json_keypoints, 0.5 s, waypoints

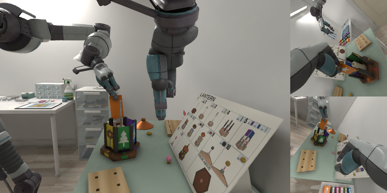R 718 -401 285, 1 0 -100, 26 97 0, 3, tips 22 41 153, 24 75 155, 9 54 93. L 573 -21 240, 47 0 -88, -39 90 -20, 0, tips 22 -47 152, 25 -65 155, 9 -55 79. Base. Camera 657 -726 371, 7 98 -18, 100 -7 2
{"right": {"points": [717.3, -401.0, 405.1, 715.0, -412.4, 285.1, 721.0, -389.7, 285.1], "thumb": [21.6, 41.0, 152.9], "index": [23.9, 75.4, 155.2], "middle": [8.8, 54.2, 93.1]}, "left": {"points": [517.2, -21.2, 346.1, 569.3, -11.6, 238.0, 577.1, -29.6, 242.0], "thumb": [21.8, -47.2, 152.4], "index": [25.2, -64.7, 154.8], "middle": [8.8, -55.4, 79.2]}, "base": [0.0, 0.0, 0.000]}

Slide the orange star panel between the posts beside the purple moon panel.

{"right": {"points": [717.7, -400.7, 404.7, 715.3, -412.3, 284.7, 721.4, -389.4, 284.7], "thumb": [21.4, 40.1, 153.0], "index": [24.0, 76.0, 155.0], "middle": [8.8, 54.2, 93.2]}, "left": {"points": [536.7, -15.8, 337.9, 579.8, -8.3, 225.7, 588.2, -26.6, 229.6], "thumb": [24.2, -59.8, 148.3], "index": [27.1, -52.6, 150.4], "middle": [8.8, -54.9, 79.4]}, "base": [0.1, 0.0, 0.000]}
